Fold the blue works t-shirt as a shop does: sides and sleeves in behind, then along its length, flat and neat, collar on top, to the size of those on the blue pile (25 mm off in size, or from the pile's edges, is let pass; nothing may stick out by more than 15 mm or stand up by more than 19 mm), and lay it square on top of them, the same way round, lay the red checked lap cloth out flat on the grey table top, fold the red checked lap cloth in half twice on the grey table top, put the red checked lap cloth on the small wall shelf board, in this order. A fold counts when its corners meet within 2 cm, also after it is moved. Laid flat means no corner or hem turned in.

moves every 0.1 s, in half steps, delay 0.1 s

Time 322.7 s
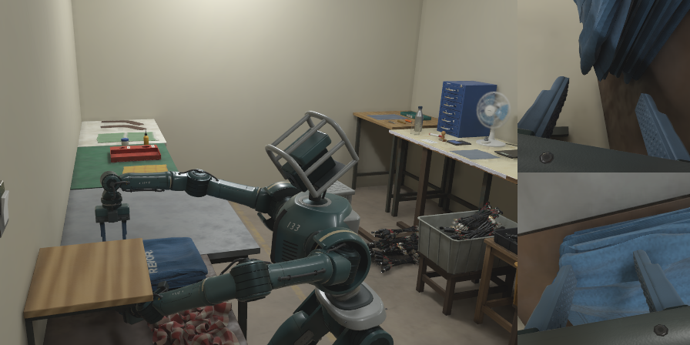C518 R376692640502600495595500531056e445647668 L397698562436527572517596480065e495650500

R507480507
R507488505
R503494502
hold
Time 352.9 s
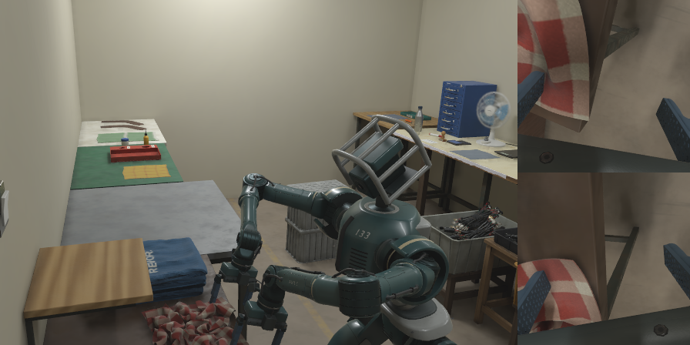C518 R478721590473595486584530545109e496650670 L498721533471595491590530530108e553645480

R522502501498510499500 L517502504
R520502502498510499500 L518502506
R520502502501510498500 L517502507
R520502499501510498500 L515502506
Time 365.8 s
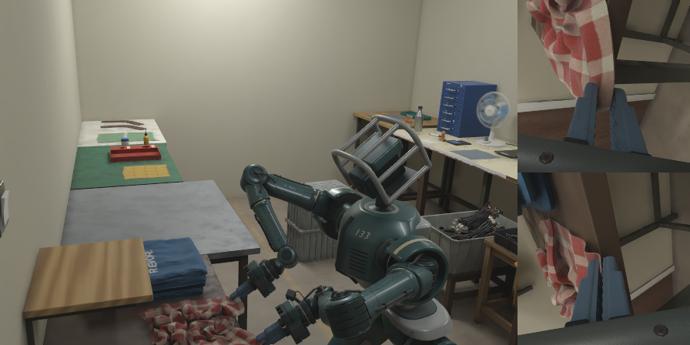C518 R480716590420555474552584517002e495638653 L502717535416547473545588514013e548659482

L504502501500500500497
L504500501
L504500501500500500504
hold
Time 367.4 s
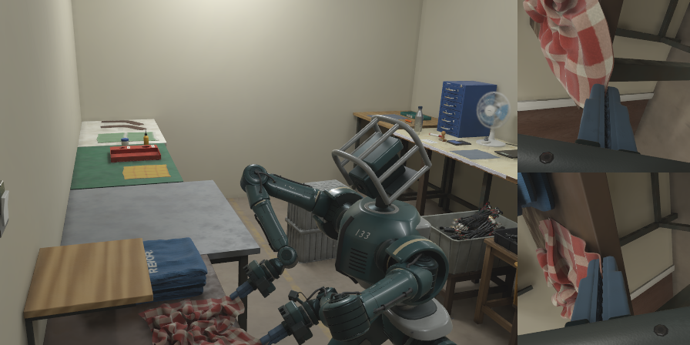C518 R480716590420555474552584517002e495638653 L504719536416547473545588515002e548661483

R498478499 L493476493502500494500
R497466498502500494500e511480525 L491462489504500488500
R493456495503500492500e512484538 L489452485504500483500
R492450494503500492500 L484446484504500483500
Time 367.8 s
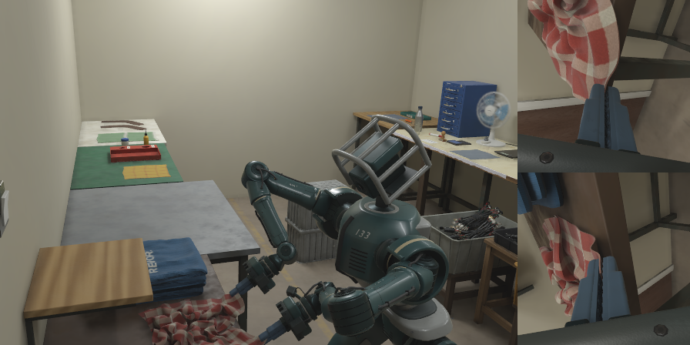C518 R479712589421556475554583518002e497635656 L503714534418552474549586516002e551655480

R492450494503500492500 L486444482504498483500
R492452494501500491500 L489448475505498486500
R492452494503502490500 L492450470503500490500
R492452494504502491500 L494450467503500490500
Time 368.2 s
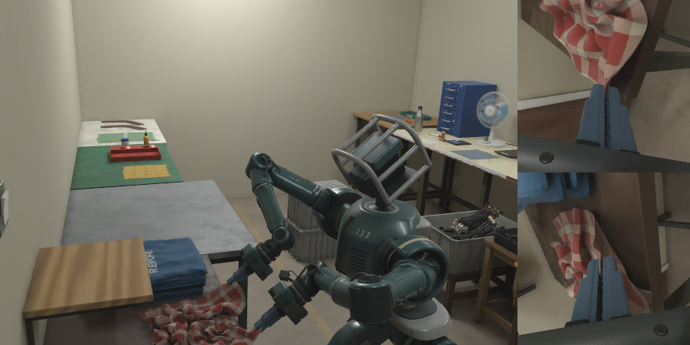C518 R478701588425562476559579519002e500628663 L500702530425562476559579519002e560645475

R492450494504500491500 L493448465503500490500
R493452495503500490500e524470517 L493450465503500490500
R492452497503500490500e522472513 L494450467503500490500e543476488
R492452494504500491500e519476511 L494448467503498490500e539476491
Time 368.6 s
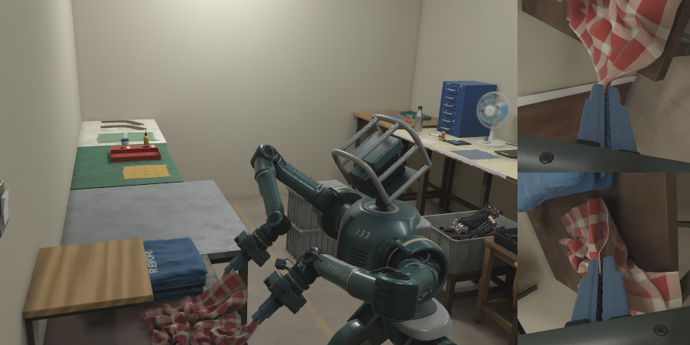C518 R476689587431569478565573521002e507620667 L498690522431569478566573521002e573638469

R492452494504500491500e517480507 L494448467501498491500e533482492
R493450495501500491500e517482507 L497450466501500491500e533488492
R493446495500500493500 L500448466503500492500
R495446497502500494500 L503446468502498494500
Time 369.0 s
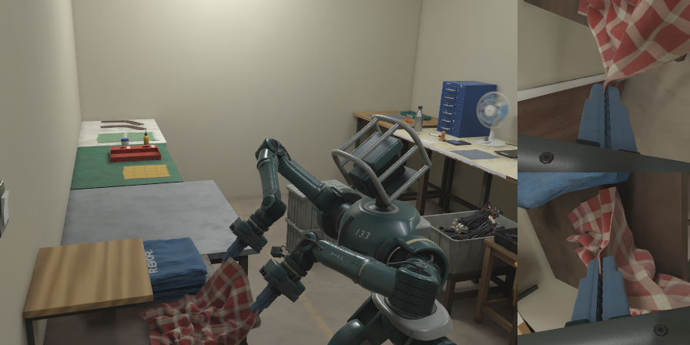C518 R475680586435573479570568523002e509617668 L497680516435573479570568522002e579636468

R494448498503500495500 L503448468502498494500
R494448498502500494500 L503448468502500494500
R494448498502500494500 L504448466500500493500
R495446497502500494500 L505448469499500494500
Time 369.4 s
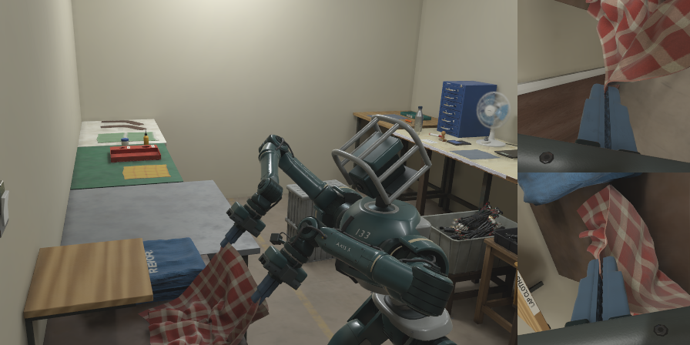C518 R473666585439577480573564524002e512614670 L498666508439577480573564524002e585634467

R497448498e513482495 L505450469501500496500
R497460498502500497500 L503460475502500497500
R497472498502500497500 L503472482501498496500
L500486493
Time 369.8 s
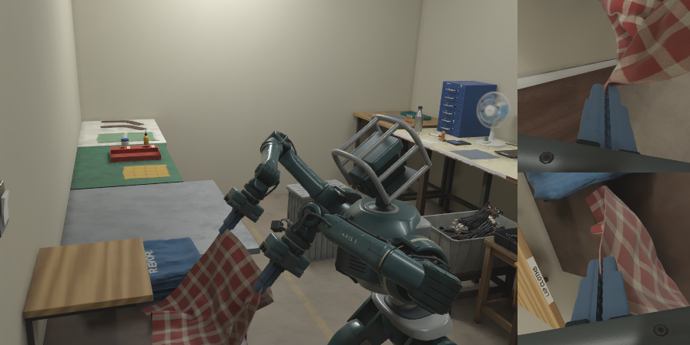C518 R473657584442579481575561525002e514611669 L499657502441579481575562524002e587632467

R499496502 L501494498500500500500
L500500500
R500500500
hold
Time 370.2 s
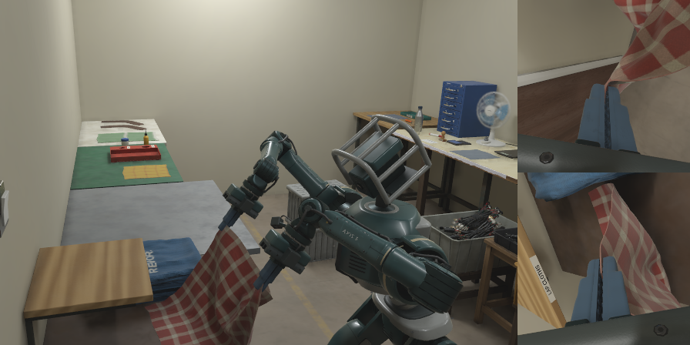C518 R472655584442580481575561525002e514611669 L499655501442579481575561524002e588632467

hold
hold
hold
hold
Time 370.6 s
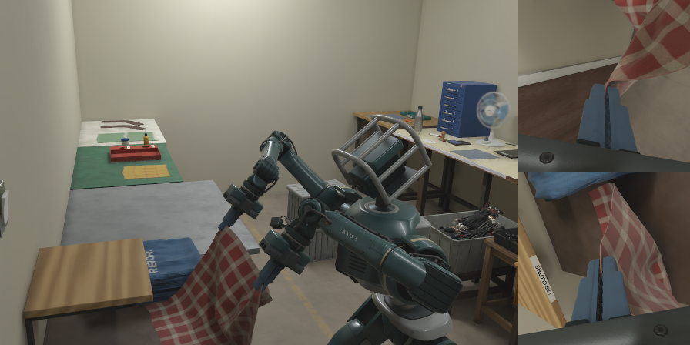C518 R472656584442579481575561525002e514611668 L499656501442579481575561524002e587632467

hold
hold
hold
hold
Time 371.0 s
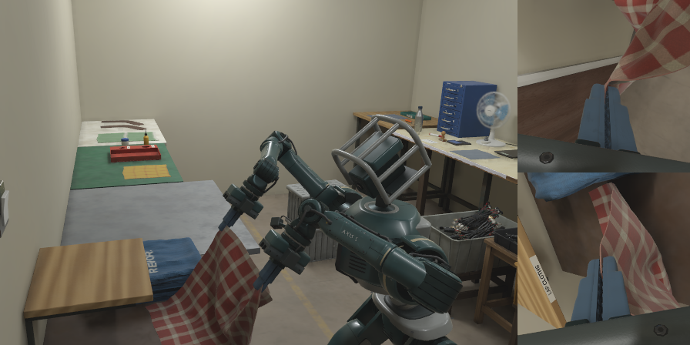C518 R472656584442579481575561525002e514611668 L499656501442579481575561524002e587632467

hold
hold
hold
hold
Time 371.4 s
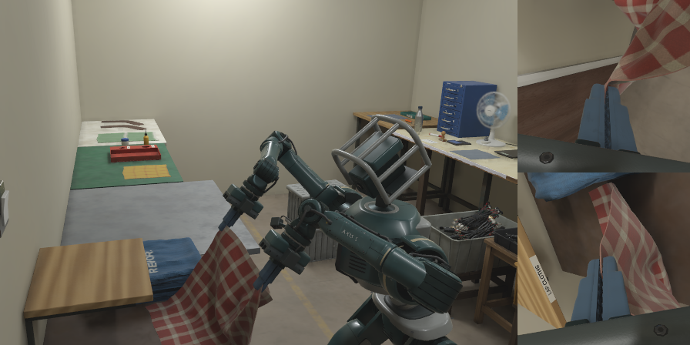C518 R472656584442579481575561525002e514611668 L499656501442579481575561524002e587632467

hold
hold
hold
hold
hold
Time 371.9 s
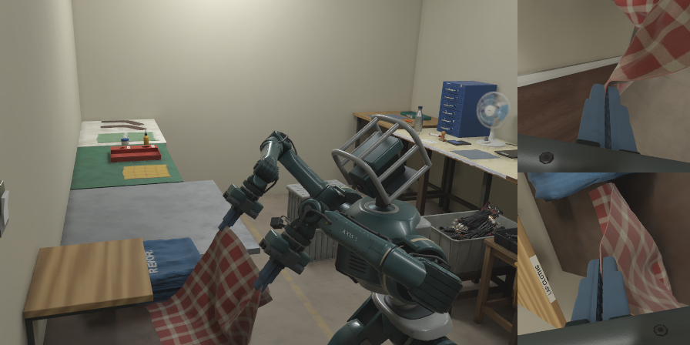C518 R472656584442579481575561525002e514611668 L499656501442579481575561524002e587632467

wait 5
R500498500 L500498500
R500494500 L500494500e503488502
R500484500e502484501 L500484500e503478502
R500474500e500472500 L502474501e502472501
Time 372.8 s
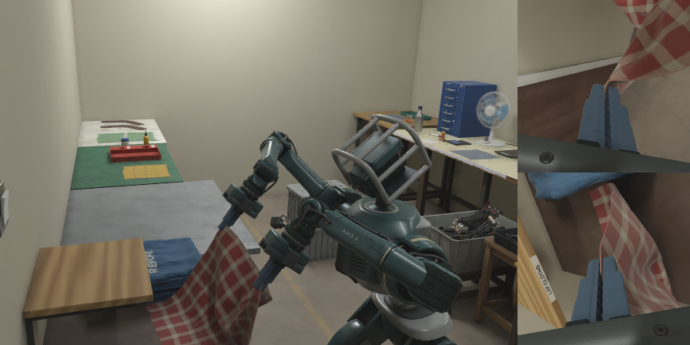C518 R472655584442580481576561525002e514611668 L499655501442579481575561524002e588631467

R500466500e500464500 L502466501e500466500
R500458500e500460500 L500458500e500460500
R500450500e502458501 L500450500e499456502
R500448500e503456500 L500448500e499456502
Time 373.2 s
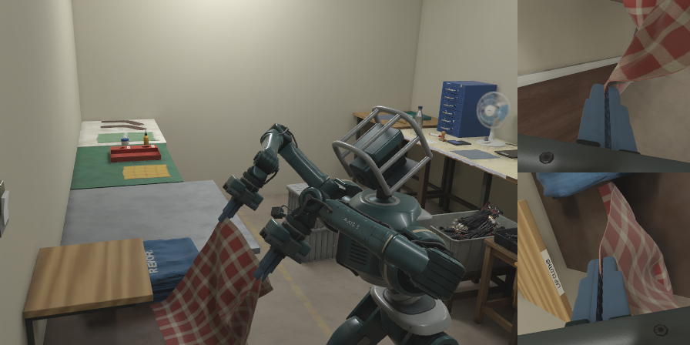C518 R472648584442580481576561525002e515603668 L499648501442579481575561524002e588624467

R500456500e500458500 L500456500e500458500
R500462500e500460500 L500460500e500458500
R500460500e500460500 L498460499e500460500
R502460501e500460500 L500462500e500460500
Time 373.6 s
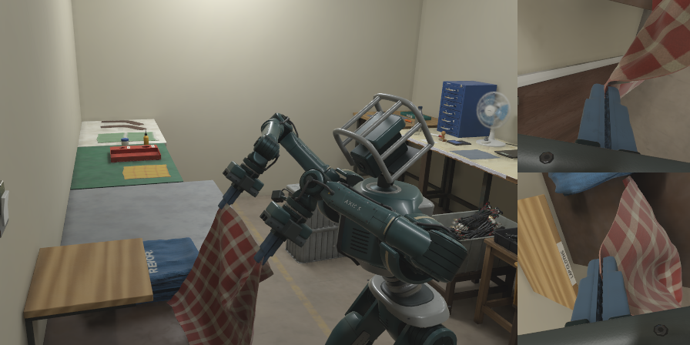C518 R472637584442579481576561525002e515594668 L499637501442579481576561524002e588614468

R502460501e500460500 L501462498e500460500
R500462500e500460500 L501460498e500460500
R500460500e500460500 L500458500e500460500
R500460500e500460500 L500460500e500460500
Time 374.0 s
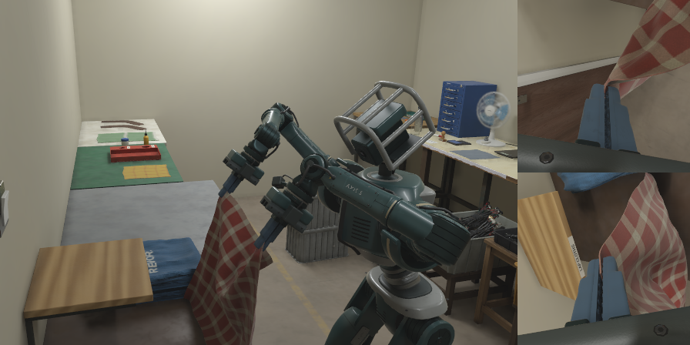C518 R472628584442580481576561525002e515585668 L499628501442579481575561524002e588605467

R500462500e500460500 L500462500e500460500
R500460500e500460500 L500460500e500460500
R500462500e500460500 L500462500e500460500
R500460500e500460500 L500460500e500460500
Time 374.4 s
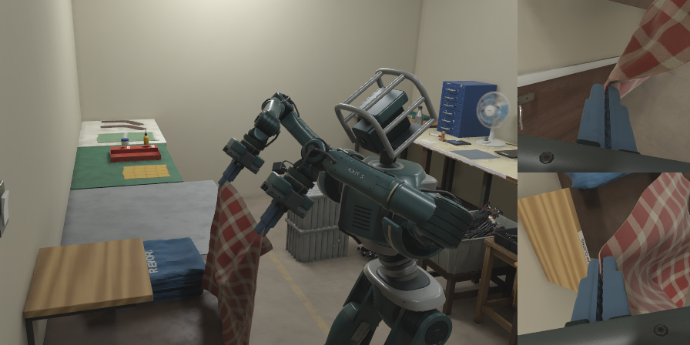C518 R472619584442579481576561525002e515574668 L499618501442579481575561524002e588594467

R500460500e500460500 L500460500e500460500
R500460500e500460500 L500460500e500460500
R500460500e500460500 L500462500e500460500
R500460500e500460500 L500462500e500460500
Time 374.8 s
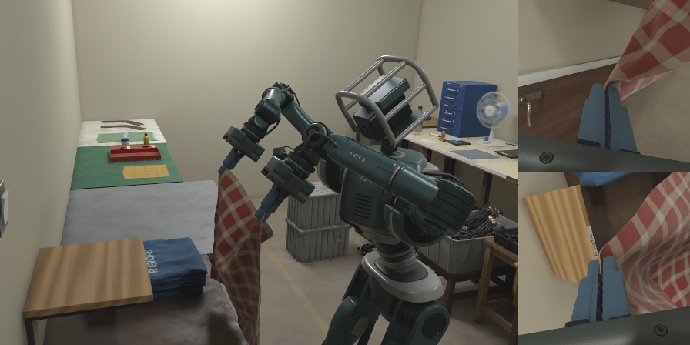C518 R472611584442580481576561525002e515568668 L499611501442579481575561524002e588588467

R500458500e500460500 L500458500e500460500
R500460500e500460500 L500460500e500460500
R500460500e500460500 L500460500e500460500
R500464500e498462499 L500464500e500462500
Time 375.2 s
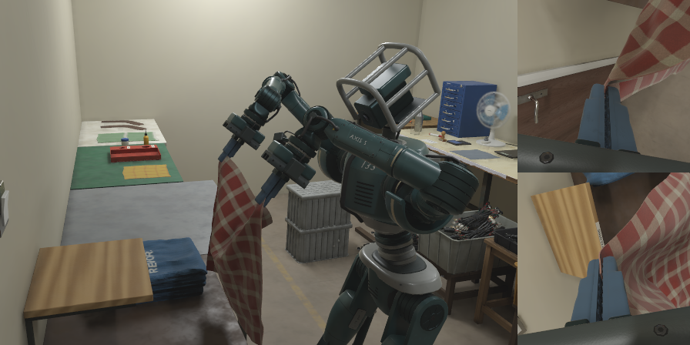C518 R472601584442580481576561525002e515557668 L499601501442579481576561524002e588577467

R500472500e497464500 L500470500e501464498
R500482500e497472500 L500482500e501474498
R500492500
hold
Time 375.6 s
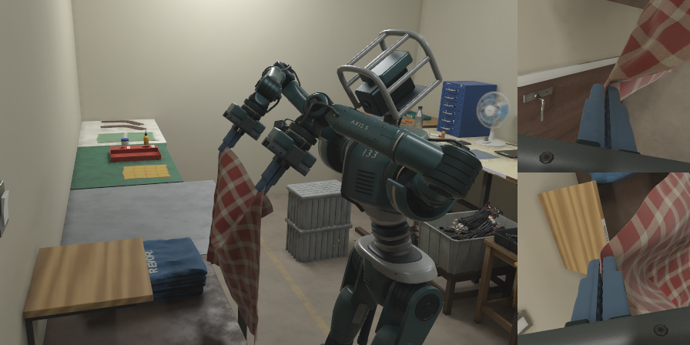C518 R472596584442579481575561525002e515551668 L499596501442579481575561524002e588571467

hold
hold
hold
hold
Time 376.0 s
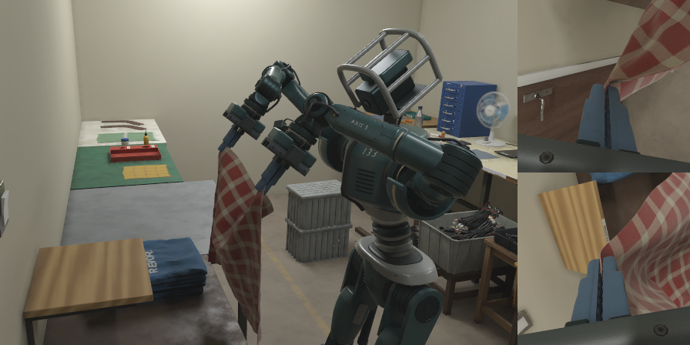C518 R472596584442580481576561525002e515551668 L499596501442579481575561524002e588571467

hold
hold
hold
hold
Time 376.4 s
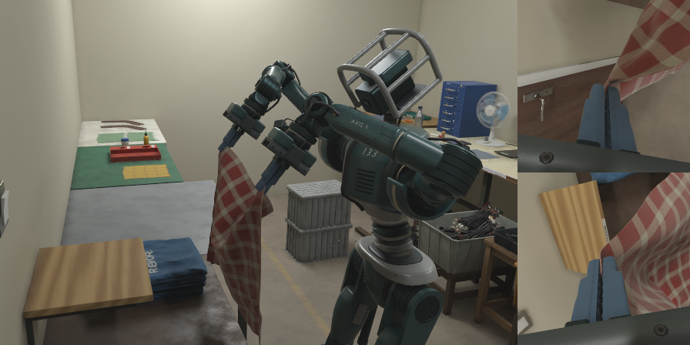C518 R472596584442580481576561525002e515551668 L499596501442579481575561524002e588571467

hold
hold
hold
hold
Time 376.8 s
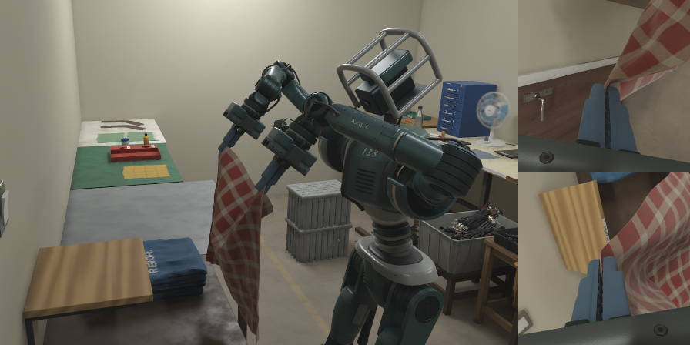C518 R472596584442579481575561525002e515551668 L499596501442579481575561524002e588571467

hold
hold
hold
hold
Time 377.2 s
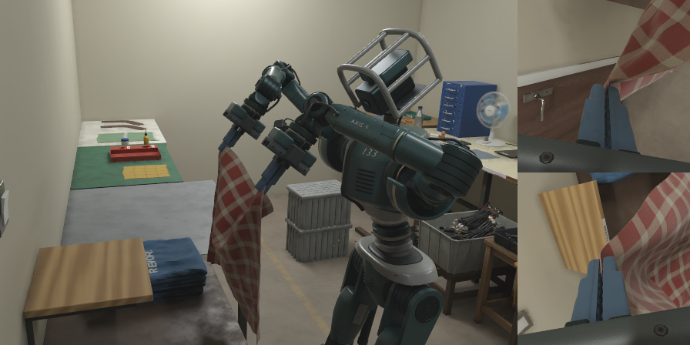C518 R472596584442579481575561525002e515551668 L499596501442579481575561524002e588571467

hold
hold
hold
hold
hold
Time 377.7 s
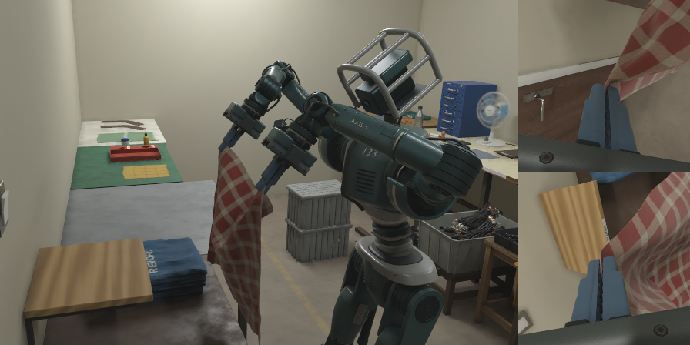C518 R472596584442580481575561525002e515551668 L499596501442579481575561524002e588571467

hold
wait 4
L502500497
L502500494
L504498491
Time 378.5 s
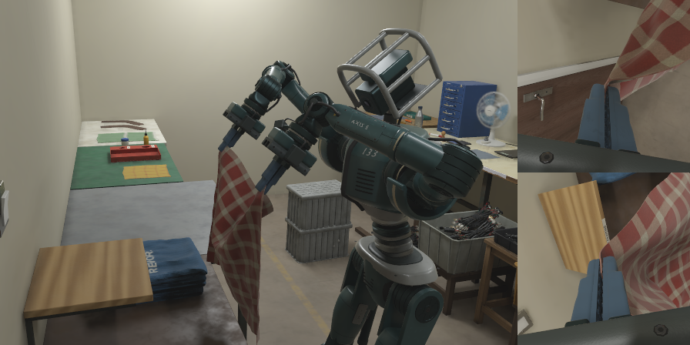C518 R472596584442580481576561525002e515551668 L500596501442579481575561524002e588572467

L503498490
L503500490
L504500488
L504500488
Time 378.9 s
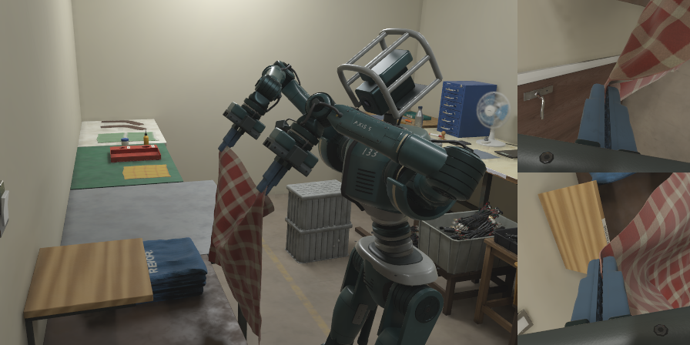C518 R472596584442579481576561525002e515551668 L500596498442579481575561524002e589572466

L503500490
L504500491
L505500489
L504500488
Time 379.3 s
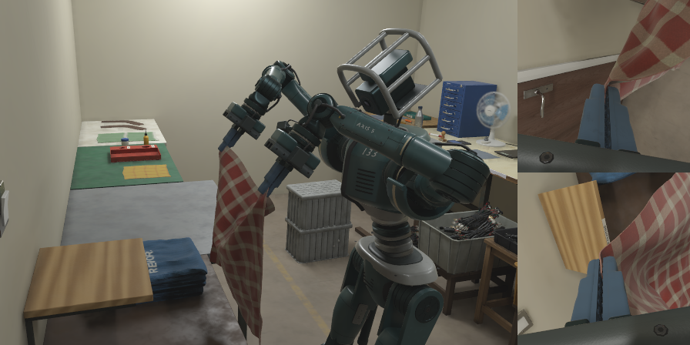C518 R472596584442580481576561525002e515551668 L501596496442579481575561524002e591574466

L503500490501500498500
L503500490
L503500490
L504500488
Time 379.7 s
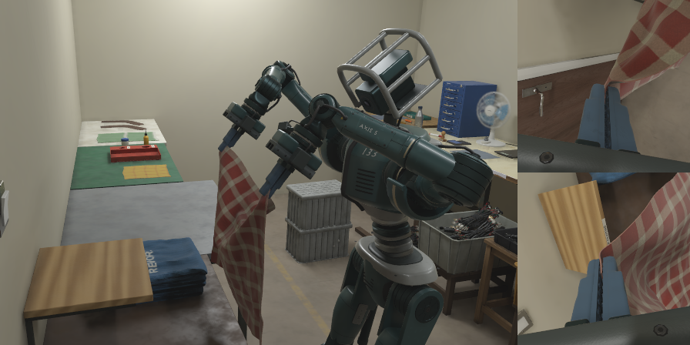C518 R472596584442580481576561525002e515551668 L502596494443580482576560524002e592575465

L504500488
L504500488
L503500490
L504498491
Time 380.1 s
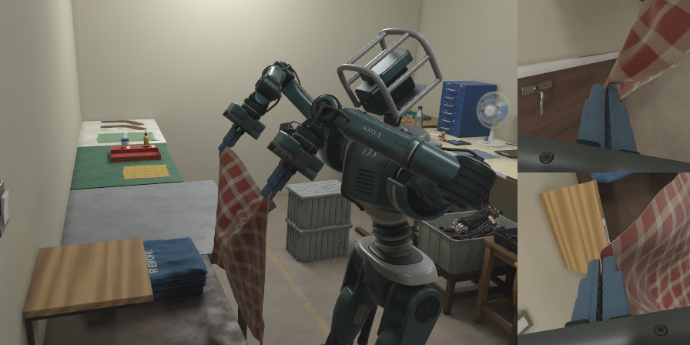C518 R472596584442580481576561525002e515551668 L503596491442580482576560525002e594576464

L504498491
L504500488
L504500488
L503500490
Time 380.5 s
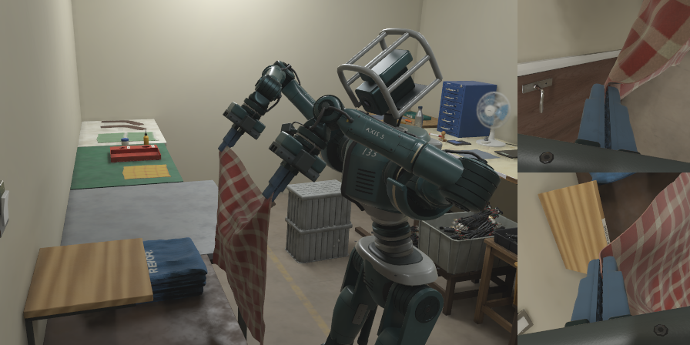C518 R472596584442580481575561525002e515551668 L503596488442580482576560525002e596577464

L504500491
L504500491
L503500490
L504500488
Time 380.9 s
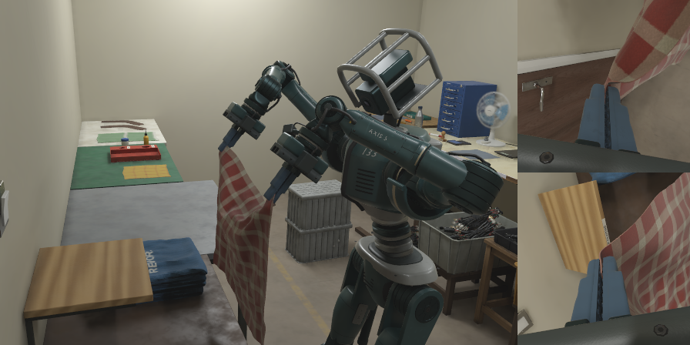C518 R472596584442579481575561525002e515551668 L504596486442580481576560525002e597578463

L503500490
L503500492
L501500496
hold
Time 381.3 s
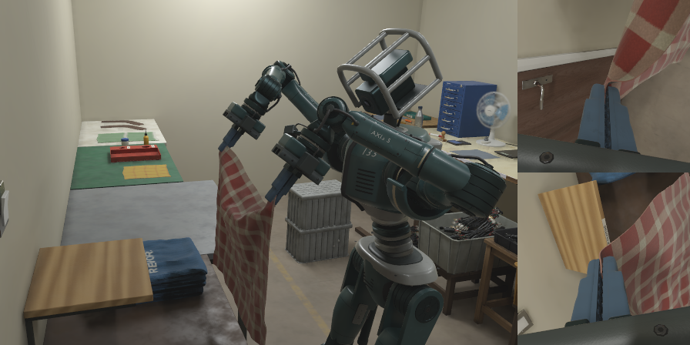C518 R472596584442579481576561525002e515551668 L505596485442580482576560525002e598579463

hold
hold
hold
hold
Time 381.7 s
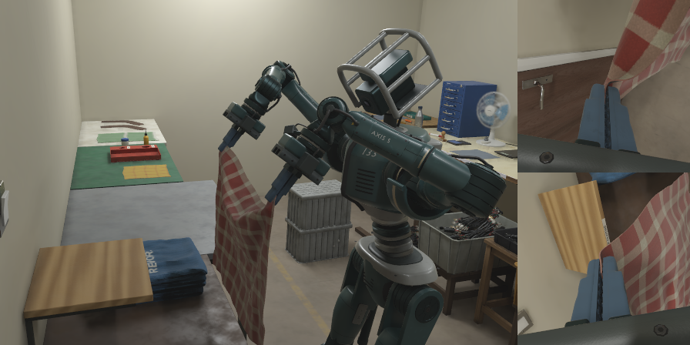C518 R472596584442579481576561525002e515551668 L505596484442580481576560525002e598579463

hold
hold
hold
hold
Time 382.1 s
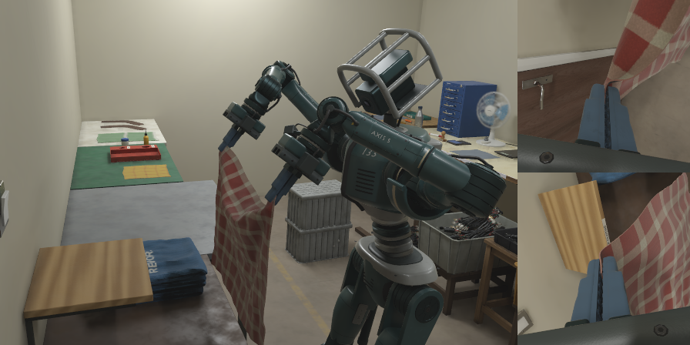C518 R472596584442579481575561525002e515551668 L505596484442580481576560525002e598579463

hold
hold
hold
hold
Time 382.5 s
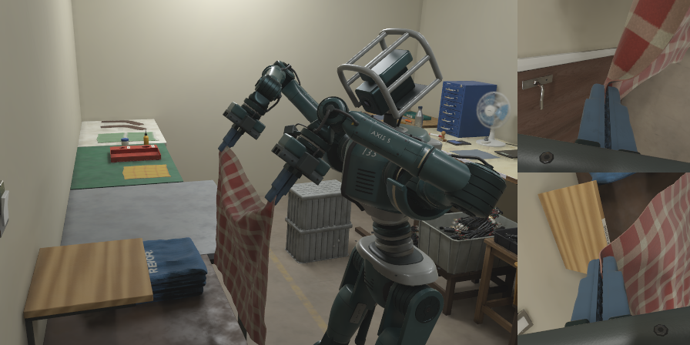C518 R472596584442580481576561525002e515551668 L505596484442580481576560525002e598579463

hold
B494498500
B481493500
B467488500
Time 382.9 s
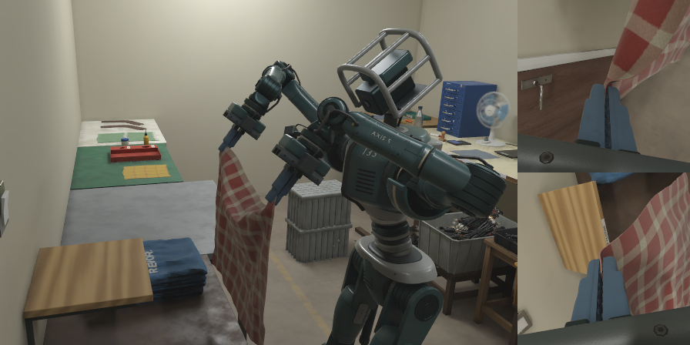C518 R473596585443580482576560525002e515551669 L505596485443580482576560525002e599579463

B457485500
B454484500
B459486500
B472490500
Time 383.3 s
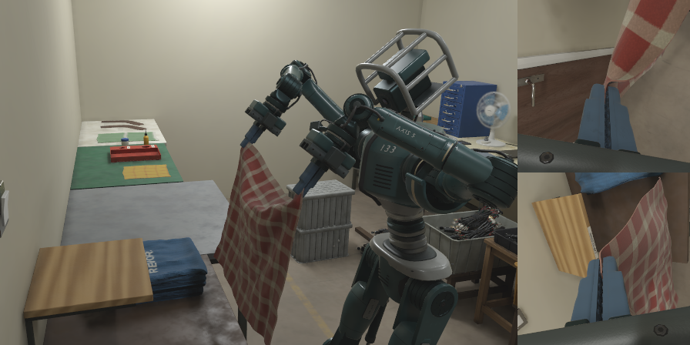C518 R489595597442579481575561525002e529551680 L522595498442580481576561524002e613579474

B489496500
B500499500
B502499500
B501496500
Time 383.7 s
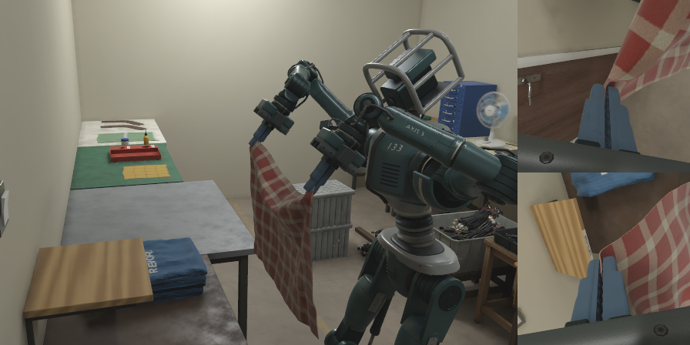C518 R493596600442580481576561525002e536551685 L525596500442580481576560525002e619579479

L505496503 B500494500
B500492500
B500491500
B500489500
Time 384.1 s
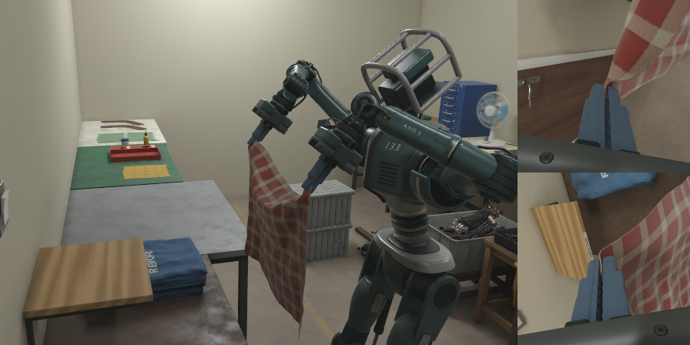C518 R492595603442579481575561525002e535551687 L525595503442580481576560525002e618579481

B500488500
B500486500
B500484500
B500483500
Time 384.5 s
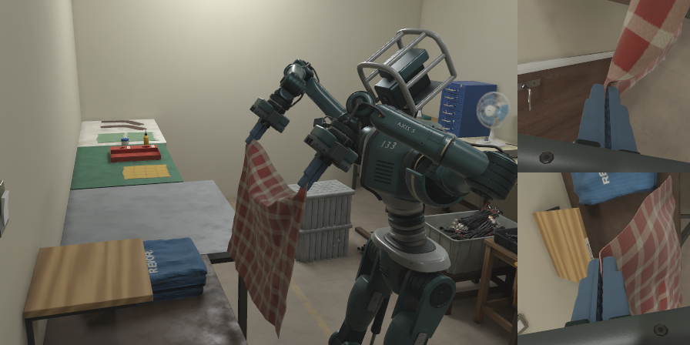C518 R490595608442579481575561525002e533551692 L523596508442580482576560525002e616579486

B500482500
B500480500
B500479500
B500477500
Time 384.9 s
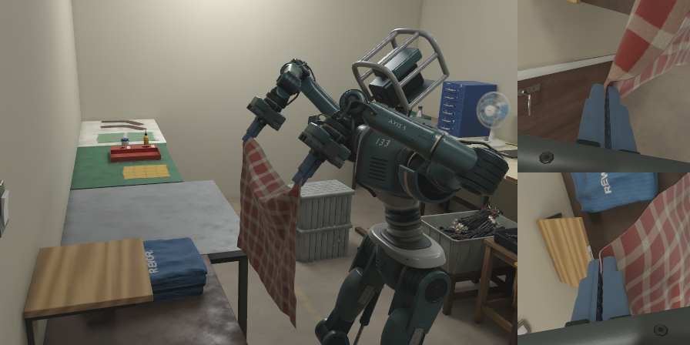C518 R488595616442579481575561525002e530551699 L520596516442580482576560525002e614579494

B500476500
B500474500
B501473500
B501472500
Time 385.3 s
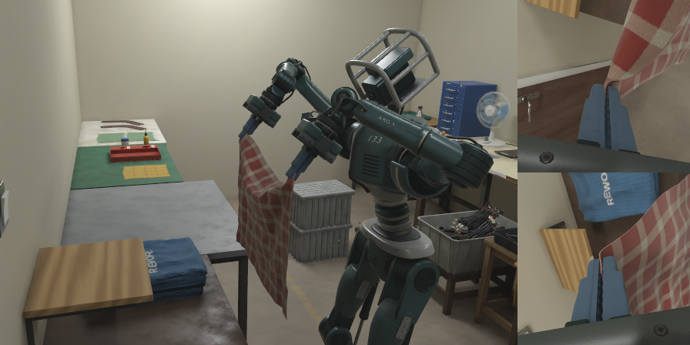C518 R484595627442579481575561525002e527551709 L517596527442580482576560525002e610579504

B500471499
B500469499
B500468500
B501467501
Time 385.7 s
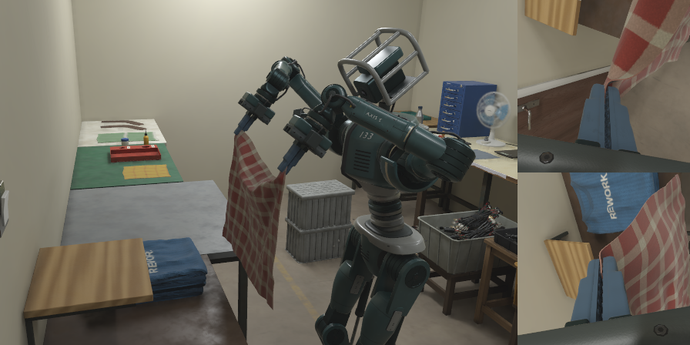C518 R480595639442579481576561525002e523551722 L512596539442580482576560524002e606579516

B501467500
B500466500
B500465500
B500464500
